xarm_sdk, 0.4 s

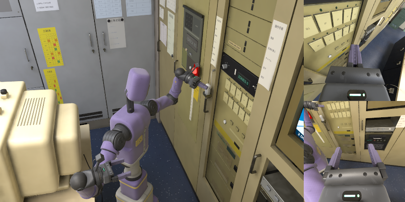R 227 -334 1324, 55 83 -7, 83 -55 2, 68. L 307 351 1368, 97 -13 -22, -11 -99 10, 0. Camera 686 -863 2078, -44 72 -54, 86 51 -2
right.set_servo_cartesian([227.0, -334.2, 1323.9, 164.4, -85.8, 71.9])
right.set_gripper_position(850)
left.set_servo_cartesian([306.6, 350.5, 1367.7, 157.1, -75.9, 16.2])
left.set_gripper_position(0)

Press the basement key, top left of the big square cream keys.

right.set_servo_cartesian([227.0, -334.2, 1323.8, 164.0, -85.8, 72.3])
left.set_servo_cartesian([325.1, 386.3, 1355.6, 164.4, -68.7, 24.5])
left.set_gripper_position(1)
